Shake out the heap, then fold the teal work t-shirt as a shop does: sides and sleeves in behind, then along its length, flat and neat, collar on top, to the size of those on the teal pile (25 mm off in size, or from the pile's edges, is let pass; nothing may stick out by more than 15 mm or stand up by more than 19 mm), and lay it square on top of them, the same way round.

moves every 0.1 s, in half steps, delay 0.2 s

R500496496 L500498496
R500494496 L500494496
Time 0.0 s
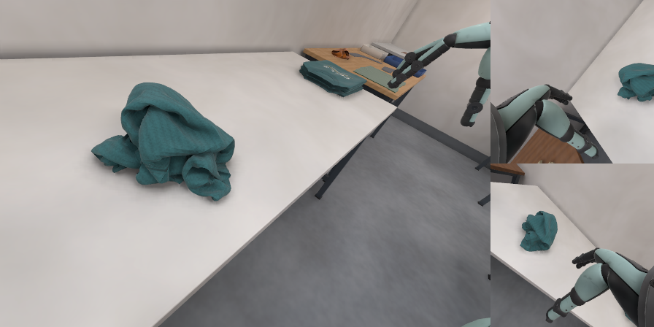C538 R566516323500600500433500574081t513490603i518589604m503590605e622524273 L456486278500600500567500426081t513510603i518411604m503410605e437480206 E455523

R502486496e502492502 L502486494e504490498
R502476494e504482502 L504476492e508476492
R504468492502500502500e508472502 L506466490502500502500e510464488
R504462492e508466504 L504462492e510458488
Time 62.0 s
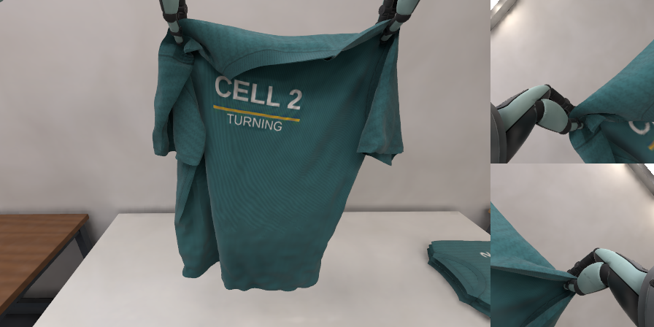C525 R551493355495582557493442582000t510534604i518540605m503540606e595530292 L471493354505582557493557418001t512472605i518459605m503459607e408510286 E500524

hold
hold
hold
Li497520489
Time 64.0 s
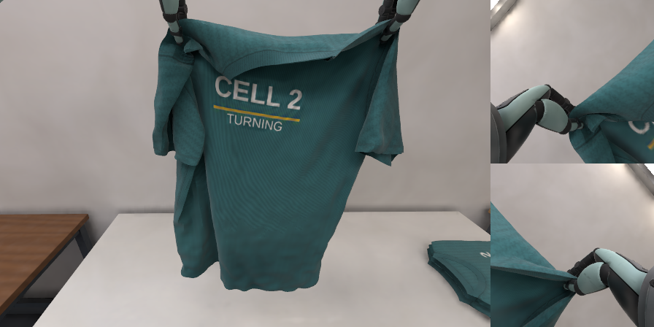C525 R551493355495582557493442582000t510534604i518540605m503540606e595530292 L471493354505582557493557418001t512472605i518459605m503459607e408510286 E500524

hold
hold
hold
hold
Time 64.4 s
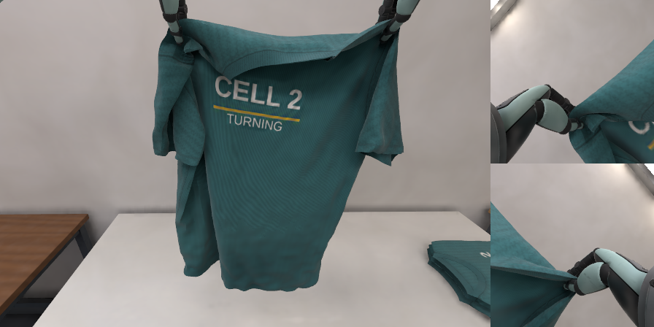C525 R551493355495582557493442582000t510534604i518540605m503540606e595530292 L471493354505582557493557418001t512472605i518459605m503459607e408510286 E500524

hold
R494492496502496500500 L504510496498500500500
R488488497502492500500 L508528498494500500500
R484486499504488500500 L514544501488502501500
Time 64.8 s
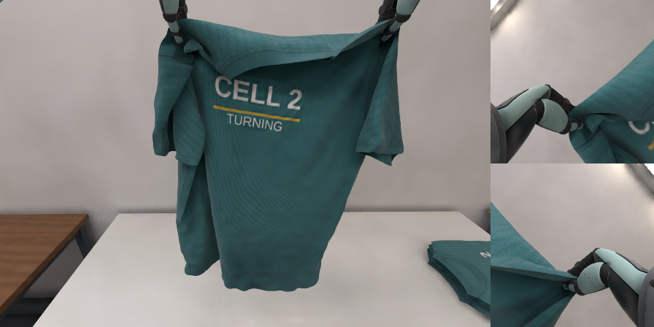C525 R550493355494581558492442581000t510534604i518540605m503540606e595530292 L471494354505582556493557418001t512472605i518459605m503459607e408510286 E500524

R480482501504486500500 L520556501484502501500
R478480501504484502500 L524560501484500501500
R478482501506484502500 L524560499484500501500t505466484m501512493
R480484501506484500500 L526560499482500501500t503478491i499509495m500503496
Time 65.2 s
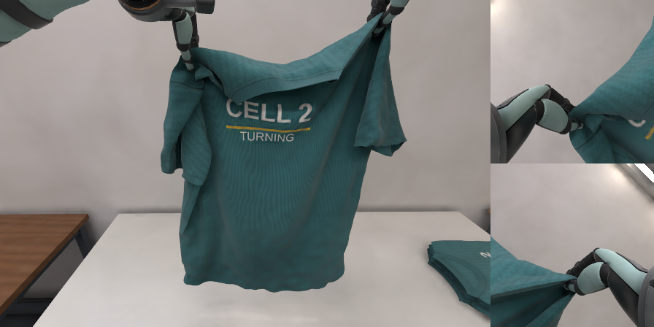C525 R546490356487580559484440578000t510534604i518540605m503540606e592530294 L476506355504588548492548413001t512472605i518459605m503459606e409512289 E500524

R480484499506484500500 L526558499482500499500t501501498i500488501m500489499
R480484499506486502500 L526558499480500499500t501518499i500471501m500475500
R480484501506486502500 L526560499478500501500t500523500i498472500m501473500
R480486501506486502500 L526558501478500501500t500521500i498479499m501480499
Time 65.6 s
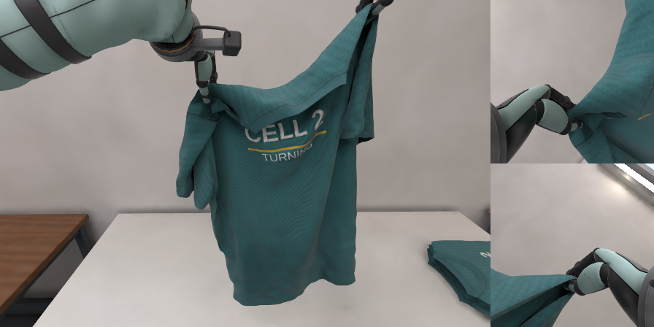C525 R541487357480578560476437574000t510534604i518539605m503541606e590530295 L481521354503594535492535407012t513473604i519449606m503449606e413515292 E500524

R480488501506486502500m502488493 L526556501480500501500t500509500i499492499m500491499
R484490499506490502500 L522544499484500501500
R488492497504492502500 L516532497488500499500
L508514496
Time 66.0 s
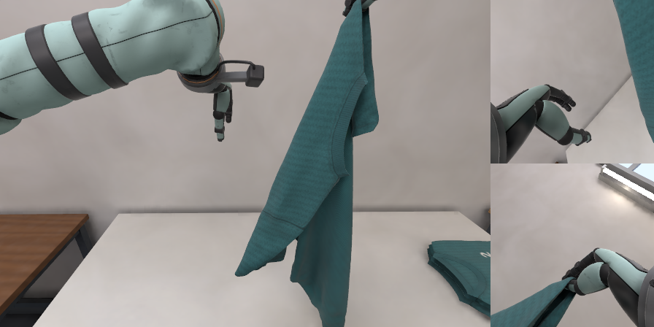C525 R538485358474575561470434569000t510534604i518539604m503541606e588531296 L487532355501598521492522403051t513493605i517429605m504430605e417517295 E500524

L500502496
hold
hold
hold
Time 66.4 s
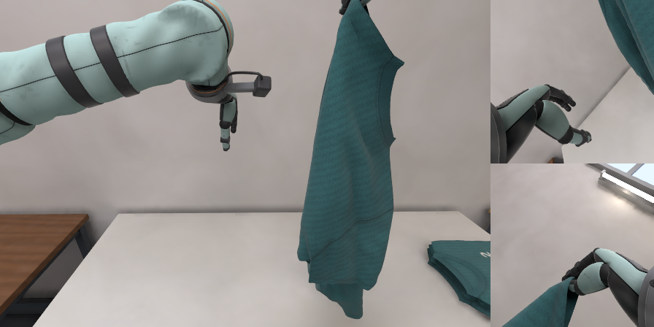C525 R537485358472574561469433567000t510534604i518539604m503541606e587531297 L488536354502598518492518402051t513492605i518429605m503430605e419518296 E500524

R498496498
hold
hold
hold
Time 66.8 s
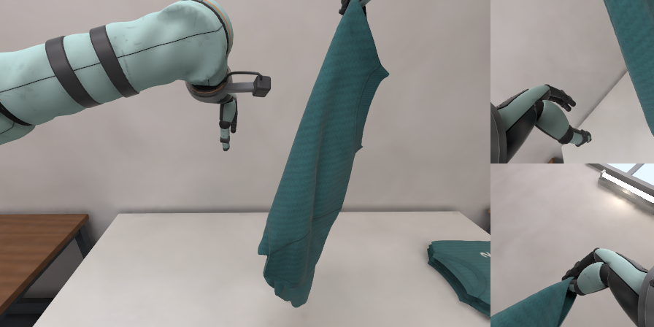C525 R537485359472574561469433567000t510534604i518539604m503541606e587531297 L488536354502598518492518402051t513492605i518429605m503430605e419518296 E500524

hold
hold
hold
L500496496
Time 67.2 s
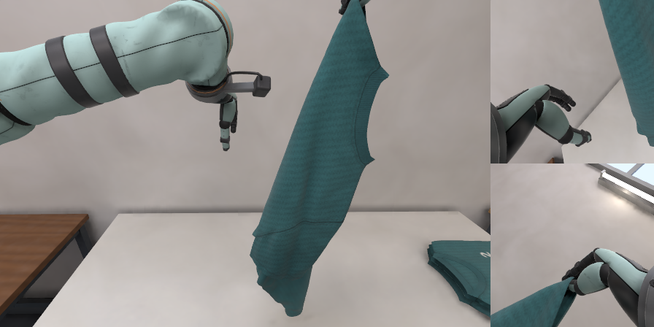C525 R537484358472574561469433567000t510534604i518539604m503541606e587531297 L488536354502598518492518402051t513492605i518429605m503430605e419518296 E500524

hold
L498496496
hold
hold
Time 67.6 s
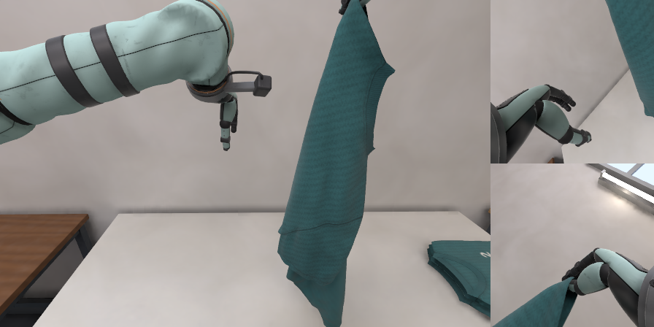C525 R537484358472574561469433567000t510534604i518539604m503541606e587531297 L488536354502598518492518402051t513492605i518429605m503430605e419518296 E500524

R498496496502494500500 L491480485500502500500t500501500i500498500m500498500
R498496496504488502500 L482462471500506500500t500507500i500493500m500492500
R496496496504484502500 L472448458500508500500t500509500i500490500m500490500
R492496496506478502500 L465440450498510500500
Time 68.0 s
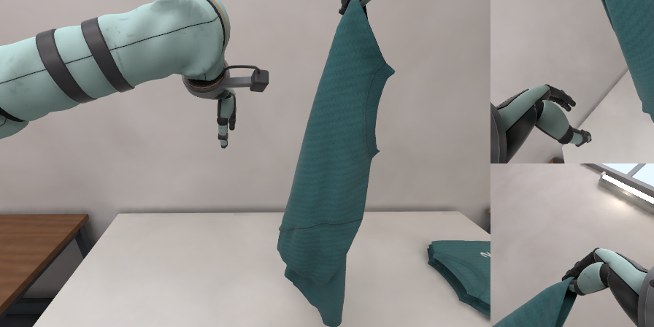C525 R537485358468573560466432565000t510534604i518539604m503541606e587532297 L486532352502598518489518402054t513494605i518427606m503427605e416516294 E500524

R490498495506476504500 L459456450500512500500i500496500
R490498497506474506500 L456478456500510500500
R488498499504472508500 L456492460500510500500
R488498499504472508500 L454498461502510500500
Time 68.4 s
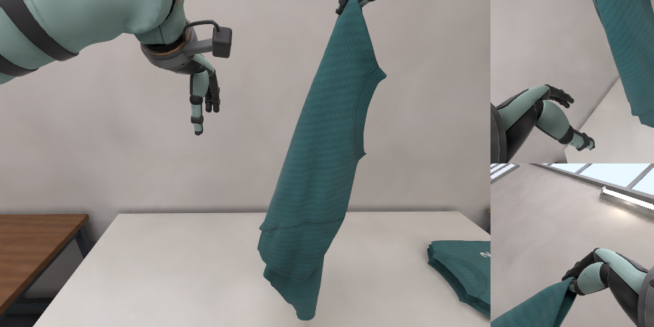C525 R535484359456570557457428555000t510534604i518539604m503541606e586536299 L478523342504598518482518403070t513501605i518419606m503420605e407514288 E500524

R486498497506472506500 L454502461502510500500
R484498495506470506500 L454504461502510500500
R480498493504470508500 L452506463502508500500
R480496495504472508500 L450508465502508500500
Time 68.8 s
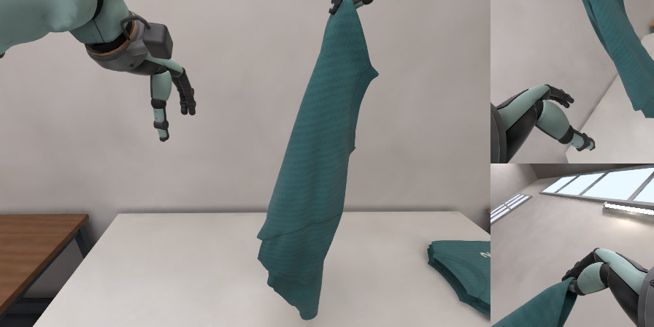C525 R531485358441565547450424542000t509533604i518538604m503541606e583539301 L468524335505598520474521406070t513502605i518419606m503419605e395517282 E500524

R478496495504472508500 L450514467502510498500
R474498495506472508500 L450520469500510498500
R472498494506472508500 L447526471500510500500
R472498494504472508500 L447530473502510500500
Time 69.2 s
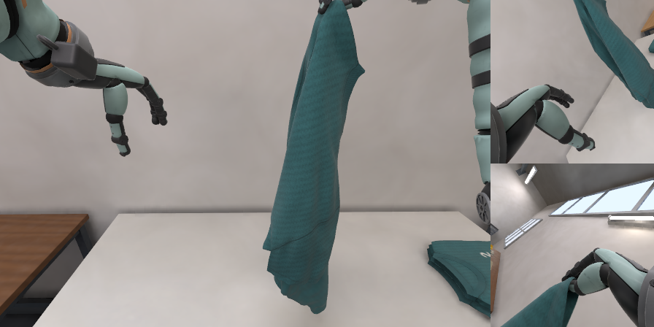C525 R527484358429561536448420530000t509533604i518538604m503541606e579540303 L458527329508597522469523408070t513502605i518419606m503419605e386521276 E500524

R470498492504472506500 L447538477502508500500
R468498492504472506500 L447542479502508500500
R474498493504476506500 L457536484502508500500
R482496493504484504500 L471528488500506500500
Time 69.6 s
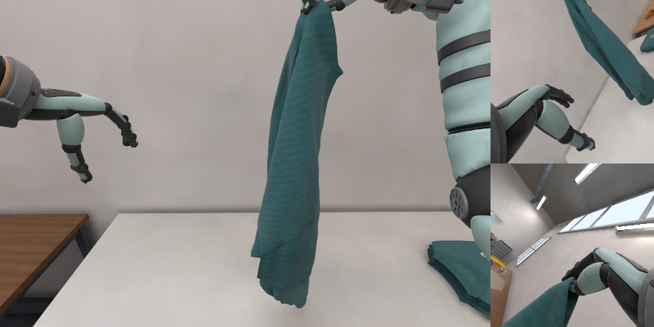C525 R519485357419555520447416514000t509533604i518537604m503541606e570538305 L444536325510597523462525411070t513502605i518419606m503419605e372529259 E500524

R494498496 L486516493
R502498498500498502500 L498502496500500500500
hold
hold
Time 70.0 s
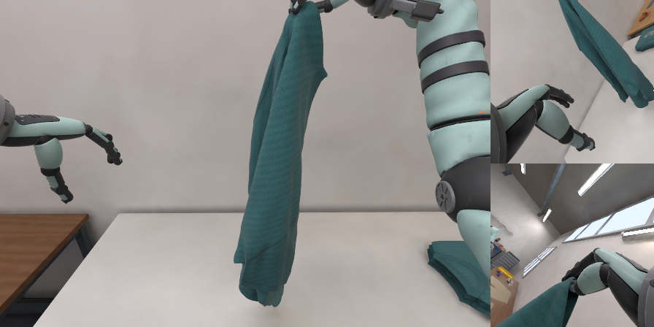C525 R516485357416553514448415509000t509533604i518537604m503541606e568537306 L440541324511597524459526412070t513502605i518419606m503419605e370531253 E500524

L502498498
hold
R502496494
R504496494
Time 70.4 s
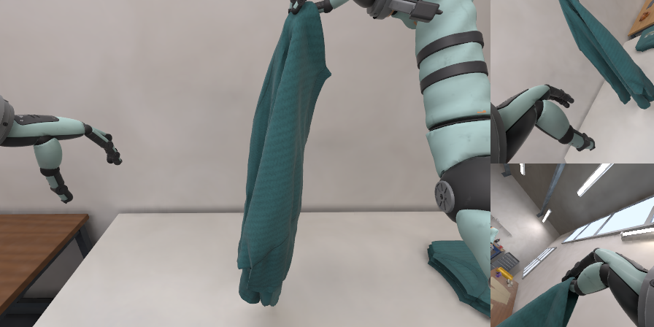C525 R516485357416553514448415509000t509533604i518537604m503541606e567537305 L440541324511597524459526412070t513502605i518419606m503419605e369531253 E500524

hold
hold
hold
hold
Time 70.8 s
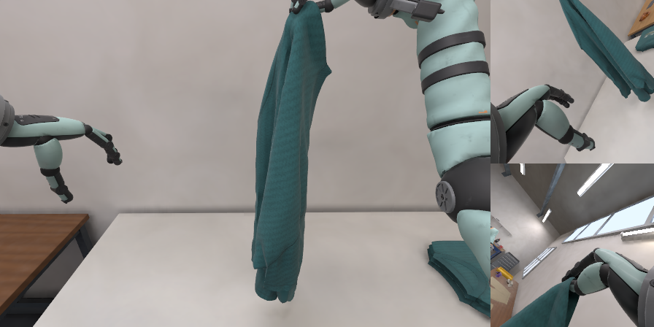C525 R517485357416553514448415509000t509533604i518537604m503541606e568537305 L440541324511597523459526412070t513502605i518419606m503419605e370531253 E500524

hold
E500508
E500524
E500538
